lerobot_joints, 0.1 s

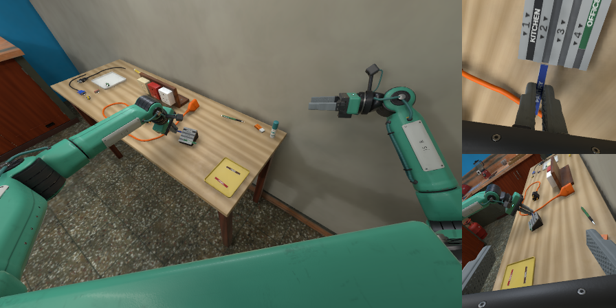R joints 12 54 8 106 -67 64 -27, 578 -370 275, 51 82 -25, 74 -57 -36, 110. L joints 67 29 -75 72 -117 63 -76, 779 158 47, 38 -19 -90, -79 45 -43, 8. Torso joints 635. Camera 130 -14 620, 62 -10 -78, -16 -99 0
{"right_j1.pos": 11.6, "right_j2.pos": 53.9, "right_j3.pos": 8.4, "right_j4.pos": 105.7, "right_j5.pos": -66.9, "right_j6.pos": 63.8, "right_j7.pos": -27.1, "right_grip.pos": 100, "left_j1.pos": 67.4, "left_j2.pos": 28.9, "left_j3.pos": -75.0, "left_j4.pos": 72.0, "left_j5.pos": -116.7, "left_j6.pos": 62.6, "left_j7.pos": -76.5, "left_grip.pos": 7, "t1.pos": 635.5}

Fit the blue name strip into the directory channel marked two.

{"right_j1.pos": 11.6, "right_j2.pos": 53.9, "right_j3.pos": 8.4, "right_j4.pos": 105.7, "right_j5.pos": -66.9, "right_j6.pos": 63.8, "right_j7.pos": -27.1, "right_grip.pos": 100, "left_j1.pos": 67.3, "left_j2.pos": 28.9, "left_j3.pos": -75.0, "left_j4.pos": 72.2, "left_j5.pos": -116.9, "left_j6.pos": 62.7, "left_j7.pos": -76.2, "left_grip.pos": 7, "t1.pos": 635.5}
